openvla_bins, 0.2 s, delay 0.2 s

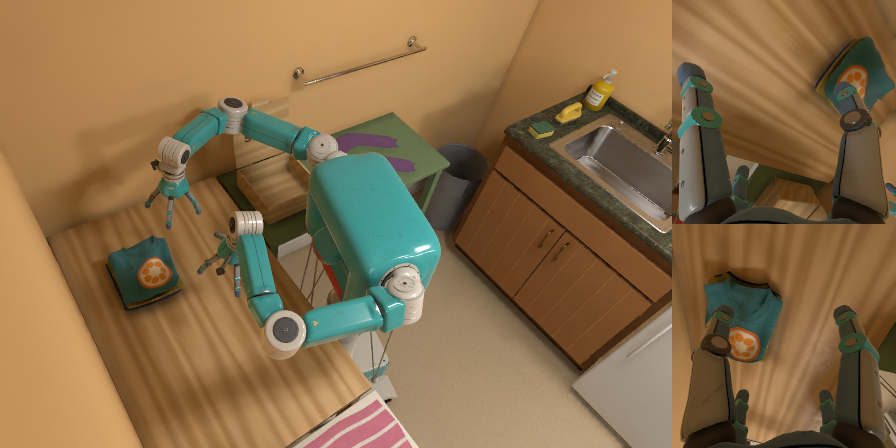R -488 -48 1480, -23 69 69, 97 13 20, 126, tips 0 -73 124, 73 0 123, 0 73 123, -73 0 123. L -306 117 1375, -40 54 74, -83 14 -54, 126, tips 0 73 123, 94 0 110, 0 -73 123, -96 0 108. Base. Camera 1374, 14 -64 -76

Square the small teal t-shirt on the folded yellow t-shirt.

139 126 131 130 126 125 255 128 128 128 128 128 128 128 128 128 128 128 128 137 130 128 127 130 126 255 128 128 128 128 128 128 128 128 128 128 128 128 128 128 128
